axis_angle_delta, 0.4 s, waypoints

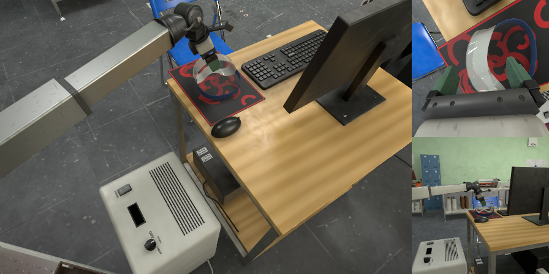R 549 973 83, 38 20 -90, 47 -88 0, 94. Camera 688 245 692, -11 54 -84, 97 23 1

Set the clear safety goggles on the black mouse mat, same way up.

position: -2.3 -1.3 7.9
